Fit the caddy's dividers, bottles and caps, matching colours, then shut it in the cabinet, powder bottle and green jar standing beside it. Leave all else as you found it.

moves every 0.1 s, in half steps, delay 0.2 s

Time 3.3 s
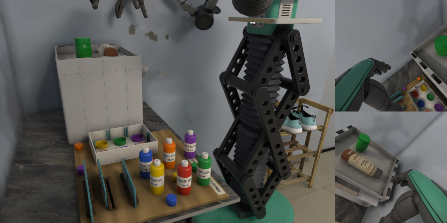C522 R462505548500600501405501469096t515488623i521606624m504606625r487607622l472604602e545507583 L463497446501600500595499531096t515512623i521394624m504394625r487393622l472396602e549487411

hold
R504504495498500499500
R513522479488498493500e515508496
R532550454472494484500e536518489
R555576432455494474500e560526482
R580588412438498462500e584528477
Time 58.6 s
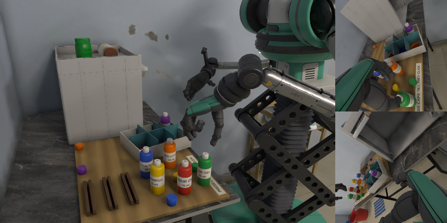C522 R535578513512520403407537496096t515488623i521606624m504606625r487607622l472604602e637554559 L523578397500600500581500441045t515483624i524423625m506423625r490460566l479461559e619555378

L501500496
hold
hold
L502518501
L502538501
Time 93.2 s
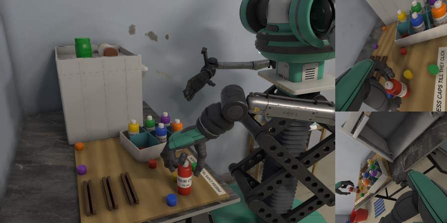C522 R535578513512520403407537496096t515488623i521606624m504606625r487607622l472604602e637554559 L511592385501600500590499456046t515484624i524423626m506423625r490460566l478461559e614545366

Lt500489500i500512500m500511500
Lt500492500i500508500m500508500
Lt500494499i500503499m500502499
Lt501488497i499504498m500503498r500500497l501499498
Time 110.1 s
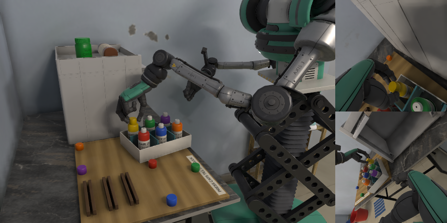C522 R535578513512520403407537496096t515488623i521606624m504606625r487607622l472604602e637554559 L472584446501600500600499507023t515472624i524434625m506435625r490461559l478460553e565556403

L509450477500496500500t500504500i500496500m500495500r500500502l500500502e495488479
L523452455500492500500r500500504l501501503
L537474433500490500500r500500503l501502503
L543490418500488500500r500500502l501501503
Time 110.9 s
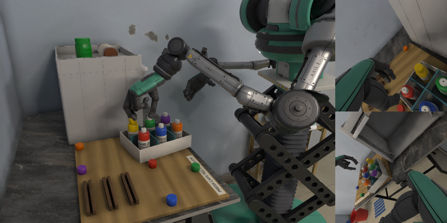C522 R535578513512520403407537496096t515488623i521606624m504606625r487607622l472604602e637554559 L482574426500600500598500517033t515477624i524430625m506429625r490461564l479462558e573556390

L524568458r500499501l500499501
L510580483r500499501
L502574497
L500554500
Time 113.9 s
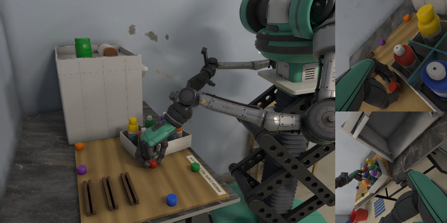C522 R535578513512520403407537496096t515488623i521606624m504606625r487607622l472604602e637554559 L489605414501600499597499524019t515471624i523436625m506436625r491460560l479460554e591560385

L500452500
L499426502r499499499l500499499
L499410502
L496400509
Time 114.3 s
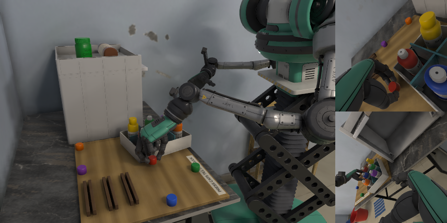C522 R535578513512520403407537496096t515488623i521606624m504606625r487607622l472604602e637554559 L489600414501600499597500524019t515471624i523436625m506436625r491459557l479459552e590559384

L490406520t500489497i499505499m500507498r500499499
L477434548t500487497l500500499
L468464571t500489497r500499499
L469486569t500491498i500504499m500506498
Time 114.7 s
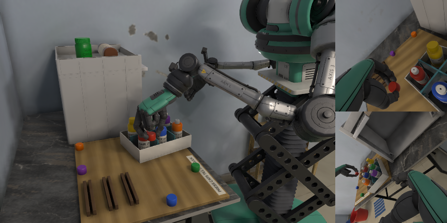C522 R535578513512520403407537496096t515488623i521606624m504606625r487607622l472604602e637554559 L488580416500600499597500524019t515471624i523436625m506436625r490458557l478458552e584557384

L476496552
L489500529
hold
hold
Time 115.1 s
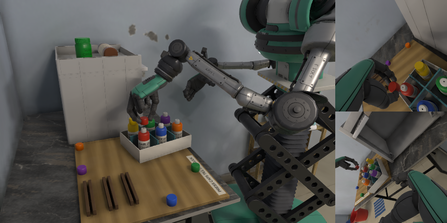C522 R535578513512520403407537496096t515488623i521606624m504606625r487607622l472604602e637554559 L482576429501600499597499524019t515471624i524436625m506436626r490457556l478458551e573557393

hold
L501512498
L503524500
L503526500
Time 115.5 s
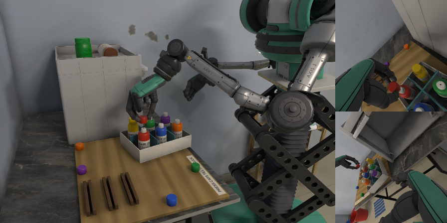C522 R535578513512520403407537496096t515488623i521606624m504606625r487607622l472604602e637554559 L481576430501600499597500524019t515471624i524437625m506436626r490457556l478458551e572557394

L501520498
L500520497
L500520500t500493498i499503499m500504498
L500514500t500498500i500501500m500501500e504498495
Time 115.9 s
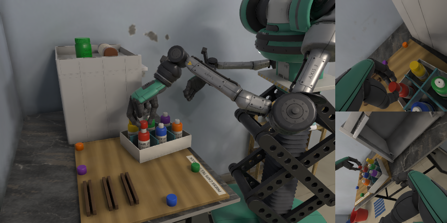C522 R535578513512520403407537496096t515488623i521606624m504606625r487607622l472604602e637554559 L482580430501600499597500524019t515471624i524437625m506436626r490457556l478458551e574558393

L500506500t500501500i500499500m500499500
L500502500t500501500i500498500m500499500
L500498500t500502500i500498500m500498500
L500488500t500502500i500497500m500497500
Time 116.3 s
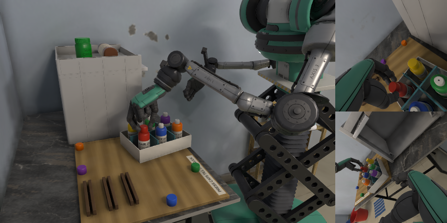C522 R535578513512520403407537496096t515488623i521606624m504606625r487607622l472604602e637554559 L482583430501600499597500524021t515472624i524436626m506435626r490457556l478458551e575558393

L498476499t500504500i500496500m500496500
L488478499t500502500r500502503l500501501
L480486497r500502506l501502505
L475494497r500502506l500501504
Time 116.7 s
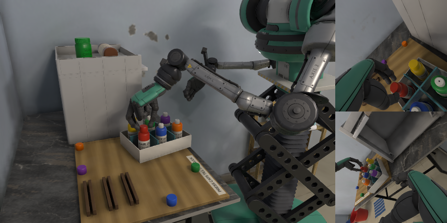C522 R535578513512520403407537496096t515488623i521606624m504606625r487607622l472604602e637554559 L482581430501600499597500524027t514474624i524432625m506432626r490457556l478458551e575558393

L475500497r500500503l501501506
L484504498r500500502
L496510499r500500502l501501504
L500518500501500498500r500500502l500500502
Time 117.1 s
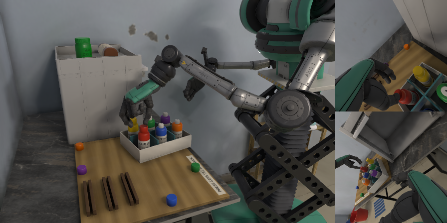C522 R535578513512520403407537496096t515488623i521606624m504606625r487607622l472604602e637554559 L477580429501600499597499524030t514475624i524431625m506431626r490460562l478460556e571557394

L500528500r500500502
L501538498501498496500t501501500r500500502
L500546497
L500546497498500496500
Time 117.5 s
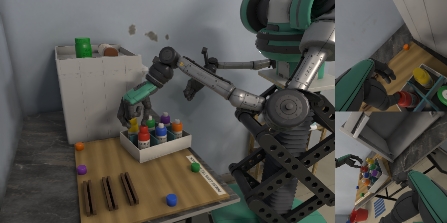C522 R536578513512520403407537496096t515488623i521606624m504606625r487607622l472604602e637554559 L476581429501600500597499523030t514475624i524431625m506431626r490460565l479461559e570557395

L502542497
L502524497497500500500t503500502
L502506497496500505500t503503502i500498500m500498499
L504496498t503504502
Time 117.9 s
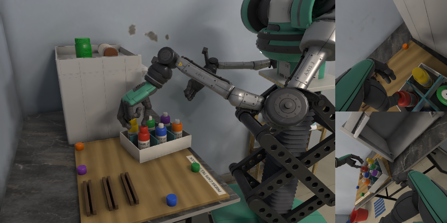C522 R536578513512520403407537496096t515488623i521606624m504606625r487607622l472604602e637554559 L476581430503600501597497524030t514475623i524431625m506431626r490460566l479461560e569556396

L507490500t502504502
L520490503499500504500t501503501
L531494505t499500500
L526500505t499499499
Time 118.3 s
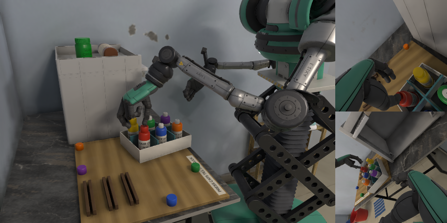C522 R535578513512520403407537496096t515488623i521606624m504606625r487607622l472604602e637554559 L476580429502600499597498524035t516479625i524429625m506429625r490460566l479461560e570557395

L516506505
L506516502500500497500t499499499
L501526498t499495500i500503500m500502501
L500522500t499490500i500509500m500508501
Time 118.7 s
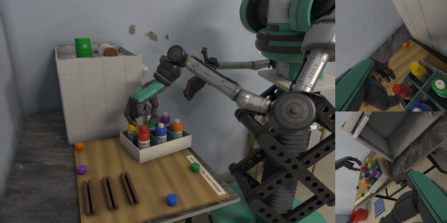C522 R535578513512520403407537496096t515488623i521606624m504606625r487607622l472604602e637554559 L481580430500600499597500524035t516478625i524429626m506429625r490460566l479461560e574558394

L500512500500500503500t500488500i500513500m500512500
Lt500494500i500507500m500507500
Lt501494498i499501499m500501498r500500499l500500499
Lt501488496i498502498m500503497r500500497l500500497
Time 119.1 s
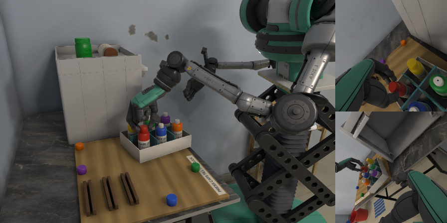C522 R535578513512520403407537496096t515488623i521606624m504606625r487607622l472604602e637554559 L482584430501600499597499524020t515471625i524436626m506435626r490460566l479461560e576559394

L500500500t502484495i498505498m500505497l501500497
L500494500t501487496i499506498r500500497
L500488500t501487496i499508498m500508497r500500497l501499498
L500488500l501500498
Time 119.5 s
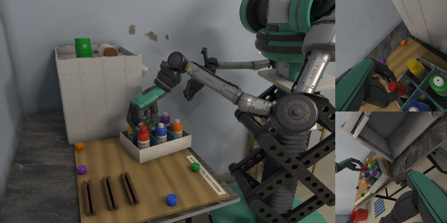C522 R535578513512520403407537496096t515488623i521606624m504606625r487607622l472604602e637554559 L482584430501600499597500524019t515469624i524436625m506435625r490460563l479461557e576559394

Lr500500497l500500498
Ll500500498
Lr500499497l500500498
hold
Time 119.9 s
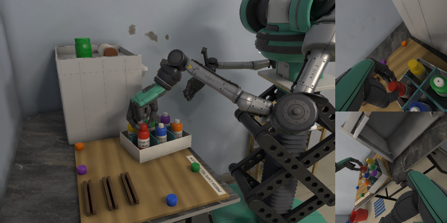C522 R535578513512520403407537496096t515488623i521606624m504606625r487607622l472604602e637554559 L482582430500600499597500524018t515469624i524436625m507435625r490460560l479460555e575559394

L500504500t501486496l500499498
L500508500t501490497i499505498m500505498l500499499
L500508500t500496499i500502499m500502499l500500501
L500506500t500501500i500499500m500499500r500500501
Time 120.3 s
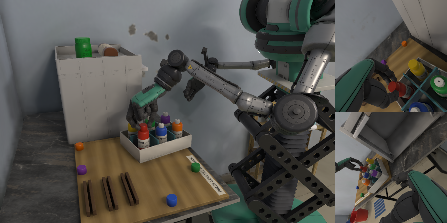C522 R535578513512520403407537496096t515488623i521606624m504606625r487607622l472604602e637554559 L482583430500600499597500524018t515469624i524436625m507435625r490459557l479460552e575559394

Lt500501500i500499500m500499500
L500496500t500502500i500498500m500498500
L500476500t500502500i500498500m500498500e489492494
L504454498i500498500m500498500
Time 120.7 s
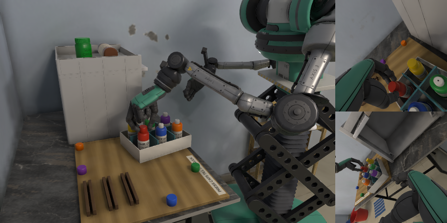C522 R535578513512520403407537496096t515488623i521606624m504606625r487607622l472604602e637554559 L482584430500600499597500524022t515471624i524435625m507434625r490459558l479460553e576559394

L529448484t500505500i500495500m500496500r500500502l500500502
L558458468m500497500r500502503l501502503
L582478456r500502503
L594492447r500501503l501501502
